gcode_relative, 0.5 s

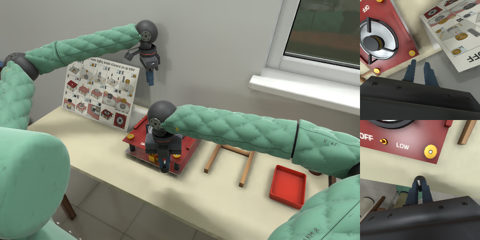R 486 84 121, 0 0 -100, 63 -78 0, 11. L 717 383 231, 0 0 -100, 46 89 0, 22. Base. Camera 121 -279 731, 60 49 -63, 64 -76 2

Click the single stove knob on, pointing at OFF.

T1 G91 G1 X26.3 Y61.4 Z16.5 A-0.2 B-0.3 C37.4 S6.7
